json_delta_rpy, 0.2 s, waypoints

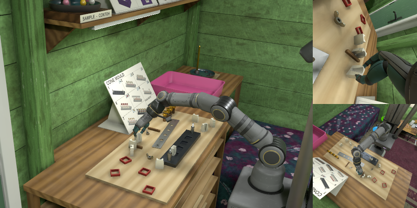R 677 1 62, 36 -15 -92, 38 93 0, 15, tips 13 19 104, 13 57 105, 5 36 59. Base. Camera -1 1325 854, 38 -84 -39, -90 -43 5

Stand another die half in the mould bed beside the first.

{"arm": {"position": {"x": -40.8, "y": -5.0, "z": 22.0}, "rotation": {"roll": 0.0, "pitch": 0.0, "yaw": 4.5}, "grip": 0.00, "thumb": {"thumb_x": 0.9, "thumb_y": 10.7, "thumb_z": -2.2}, "index": {"index_x": 1.0, "index_y": -9.2, "index_z": -2.4}, "middle": {"middle_x": 0.0, "middle_y": 0.0, "middle_z": -2.4}}, "base": {"forward": 0.0, "left": -0.1, "turn_left": 0.0}}
